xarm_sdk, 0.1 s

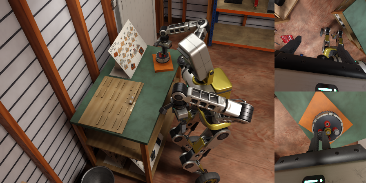R 83 -578 130, 0 1 -100, 65 -76 -1, 11. L 283 287 466, 0 0 -100, 0 -100 0, 110. Base. Camera 550 981 1527, -9 -66 -75, -97 24 -10
right.set_servo_cartesian([83.4, -577.6, 130.3, -179.6, -0.1, 40.9])
right.set_gripper_position(85)
left.set_servo_cartesian([283.0, 287.0, 466.2, -179.9, 0.0, 0.0])
left.set_gripper_position(850)
base.move(0.0, 0.0, 0.0)

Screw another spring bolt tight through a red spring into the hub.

right.set_servo_cartesian([83.3, -577.6, 130.3, -179.6, -0.1, 14.9])
right.set_gripper_position(54)
